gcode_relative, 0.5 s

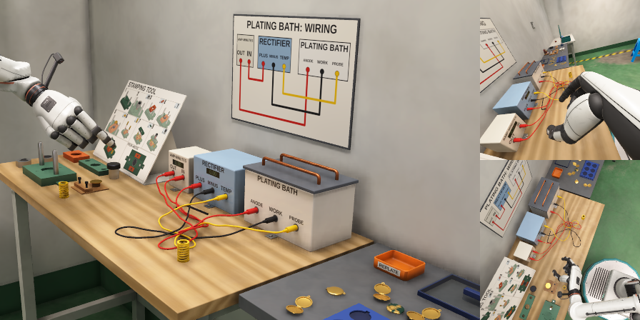R 565 35 984, 73 -19 -66, -25 -97 0, 46, tips 21 20 177, 21 113 178, 9 61 106, -14 57 94, -31 56 85. Base. Camera -62 -1312 1323, 61 75 -26, 78 -62 2

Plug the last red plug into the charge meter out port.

G91 G1 X-8.5 Y-1.0 Z5.1 A-0.1 B-1.2 C-0.5 S46.0
